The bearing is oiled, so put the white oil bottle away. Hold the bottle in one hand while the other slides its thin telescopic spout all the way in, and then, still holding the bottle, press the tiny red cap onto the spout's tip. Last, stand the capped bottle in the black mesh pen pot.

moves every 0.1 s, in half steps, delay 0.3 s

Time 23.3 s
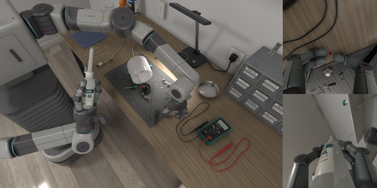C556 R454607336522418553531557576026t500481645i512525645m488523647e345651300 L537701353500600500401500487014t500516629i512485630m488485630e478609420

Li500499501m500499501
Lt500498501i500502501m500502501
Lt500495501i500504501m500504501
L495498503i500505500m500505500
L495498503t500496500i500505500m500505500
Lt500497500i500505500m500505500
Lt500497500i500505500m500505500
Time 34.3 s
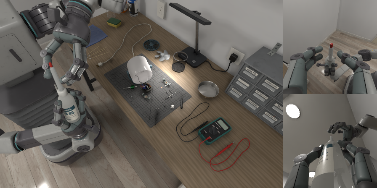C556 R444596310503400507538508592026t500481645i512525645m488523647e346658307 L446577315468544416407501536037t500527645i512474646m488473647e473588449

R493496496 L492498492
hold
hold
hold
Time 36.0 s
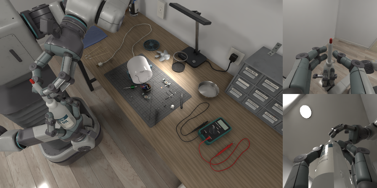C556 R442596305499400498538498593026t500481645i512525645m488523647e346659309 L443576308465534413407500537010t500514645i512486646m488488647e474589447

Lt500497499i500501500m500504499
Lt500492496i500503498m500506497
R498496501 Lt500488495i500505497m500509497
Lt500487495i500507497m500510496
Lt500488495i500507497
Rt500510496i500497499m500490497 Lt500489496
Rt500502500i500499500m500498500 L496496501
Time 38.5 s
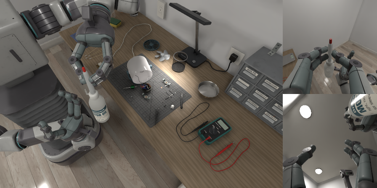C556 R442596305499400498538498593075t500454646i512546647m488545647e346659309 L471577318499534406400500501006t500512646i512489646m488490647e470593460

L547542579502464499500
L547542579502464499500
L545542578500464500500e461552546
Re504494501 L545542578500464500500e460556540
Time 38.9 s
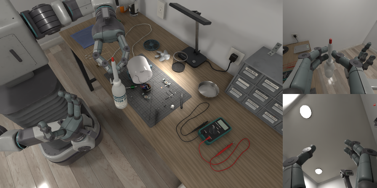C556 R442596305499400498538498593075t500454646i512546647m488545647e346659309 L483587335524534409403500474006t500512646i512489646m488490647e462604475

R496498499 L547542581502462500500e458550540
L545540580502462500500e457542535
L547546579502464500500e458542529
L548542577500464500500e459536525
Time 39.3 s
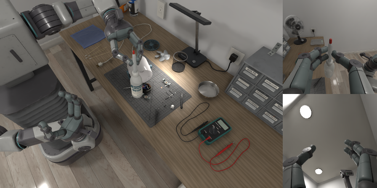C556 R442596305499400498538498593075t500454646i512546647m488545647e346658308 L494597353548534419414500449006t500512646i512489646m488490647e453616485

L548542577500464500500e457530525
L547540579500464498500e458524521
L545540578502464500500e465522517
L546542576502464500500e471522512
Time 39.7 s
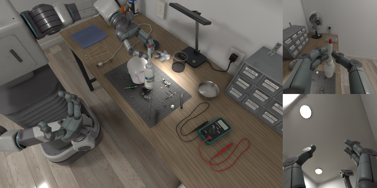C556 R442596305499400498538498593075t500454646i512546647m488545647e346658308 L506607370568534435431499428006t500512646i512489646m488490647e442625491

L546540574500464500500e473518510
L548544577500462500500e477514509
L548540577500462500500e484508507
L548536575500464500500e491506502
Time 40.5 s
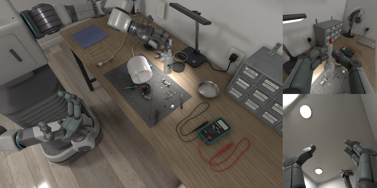C556 R442596305499400498538498593075t500454646i512546647m488545647e346658308 L529626405592534480479499402006t500512646i512489646m488490647e431632496

L547506572500462498500e525490489
L547500571500464500500e527490488
L544498568500466500500e530488486
L534496557500470500500e527488488
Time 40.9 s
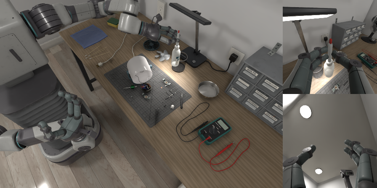C556 R442596305499400498538498593075t500454646i512546647m488545647e346658308 L540630422594534506506500400006t500512646i512489646m488490647e433632495

L523496540500478500500e523486491
L515494524500486500500e517480498
L505496513e511482498
hold
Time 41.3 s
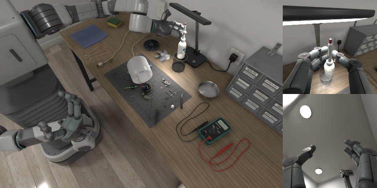C556 R442596305499400498538498593075t500454646i512546647m488545647e346658308 L549631435590534526528500404006t500512646i512489646m488490647e438630493

hold
hold
hold
L498510500503500505500
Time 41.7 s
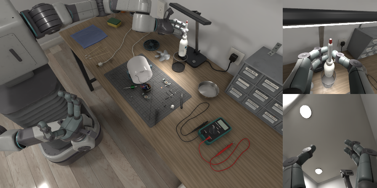C556 R442596305499400498538498593075t500454646i512546647m488545647e346658308 L550631436589535528530500405005t500512646i512489646m488490647e439628493

L499526498504500509500
L498546500t500489495i500508497m500508497
L498562500e503480503
L498570501e507462506
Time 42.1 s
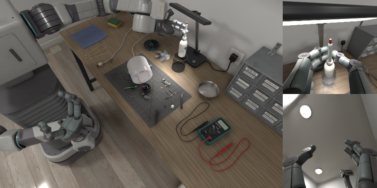C556 R442596305499400498538498593075t500454646i512546647m488545647e346658308 L550634436588537529530503405005t500512646i512489646m488490647e440627493

L496570499e516442504
L496562501e523434499
L496548501e525440491
L496532499e525460487
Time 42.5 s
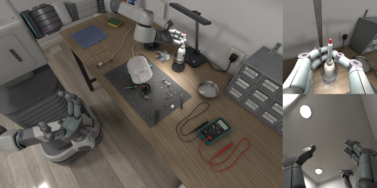C556 R442596305499400498538498593075t500454646i512546647m488545647e346658308 L550649436588538529530503405005t500512645i512489646m488490647e440620494

L498514500e517478490
hold
L496500501
hold
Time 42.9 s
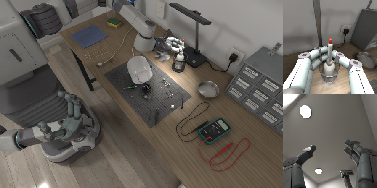C556 R442596305499400498538498593075t500454646i512546647m488545647e346658308 L550657436588537529530503405005t500512645i512489646m488490647e444610493

hold
Lt500492497i500506498m500507498
L496500501t500497499i500502499m500502499
Lt500501500i500499500m500499500
L494500501t500501500i500499500m500499500
L484494498t500502500i500498500m500498500
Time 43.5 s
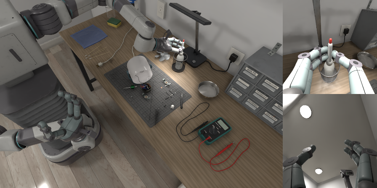C556 R442596305499400498538498593075t500454646i512546647m488545647e346658308 L550657436588537529530503405006t500512645i512489646m488490647e444610493

L471488493t500502500i500498500m500497500
L454478485t500506500i500495500m500493500
L439468482t500511500i500490500m500488500
L427456477t500513500i500487500m500486500
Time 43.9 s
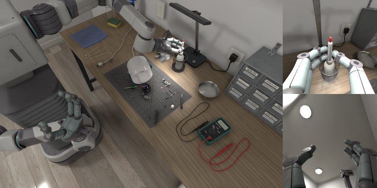C556 R442596305499400498538498593075t500454646i512546647m488545647e346658308 L548658436588538529530503405010t500514646i512486647m488488647e443610494

L421450476i500490500e483506510
L433456478e491510504
L452468485m500498499
L473482492
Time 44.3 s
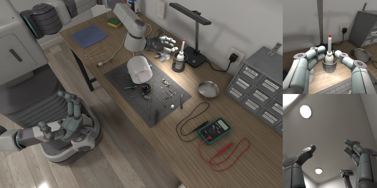C556 R442596305499400498538498593075t500454646i512546647m488545647e346658308 L535651431588538529530503405033t500526646i512476647m488476647e438610497

hold
hold
hold
hold
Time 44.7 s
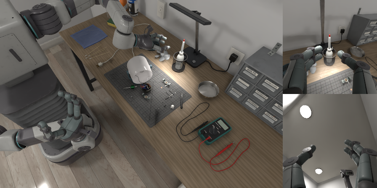C556 R442596305499400498538498593075t500454646i512546647m488545647e346658308 L526645428588538529530503405039t500529646i512472647m488472647e437611498

hold
hold
hold
hold
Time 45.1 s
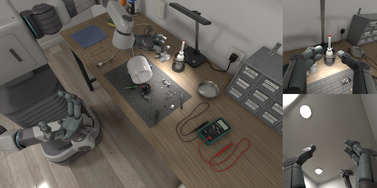C556 R442596305499400498538498593075t500454646i512546647m488545647e346658308 L526646428588538529530503405039t500529646i512472647m488472646e437611498

hold
hold
hold
hold
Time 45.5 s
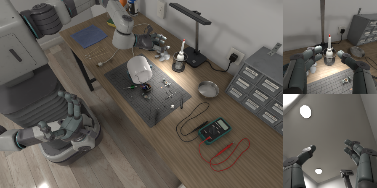C556 R442596305499400498538498593075t500454646i512546647m488545647e346658308 L526646428588538529530503405039t500529646i512472647m488472646e437611498

done
